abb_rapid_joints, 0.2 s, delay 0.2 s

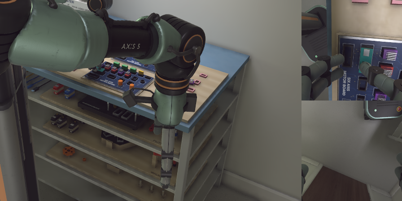R joints -24 88 132 72 -74 -46, 327 -369 1069, 0 0 -100, 0 100 0, 126, tips 0 -75 146, 12 74 147, -12 74 147. L joints -57 45 118 36 -57 -100, 116 356 847, -6 -10 -99, 48 87 -12, 23, tips 0 20 145, 12 -19 146, -12 -19 146. Torso joints 877. Base. Camera 266 -969 1584, 4 83 -55, 100 0 6
T_ROB_R: MoveAbsJ [-24.4,87.6,132.0,71.5,-73.7,-45.9], vmax, fine, tool0;
T_ROB_R: g_MoveTo 126.1;
T_ROB_R: Set_thumb [0.0,-74.9,145.6];
T_ROB_R: Set_index [11.5,73.6,146.7];
T_ROB_R: Set_middle [-11.5,73.6,146.7];
T_ROB_L: MoveAbsJ [-56.9,45.4,117.9,35.9,-56.8,-99.7], vmax, fine, tool0;
T_ROB_L: g_MoveTo 22.5;
T_ROB_L: Set_thumb [0.0,20.3,145.0];
T_ROB_L: Set_index [11.5,-19.1,146.0];
T_ROB_L: Set_middle [-11.5,-19.5,146.3];
Set_torso [877.2];
Set_base [0.0,0.0,0.0];

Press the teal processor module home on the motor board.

T_ROB_R: MoveAbsJ [-22.3,83.2,132.0,70.0,-78.0,-47.2], vmax, fine, tool0;
T_ROB_L: MoveAbsJ [-54.1,41.4,114.3,35.6,-57.6,-104.2], vmax, fine, tool0;
T_ROB_L: g_MoveTo 23.4;
T_ROB_L: Set_index [11.5,-20.1,147.0];
T_ROB_L: Set_middle [-11.5,-18.9,146.2];
Set_base [0.0,0.1,0.0];
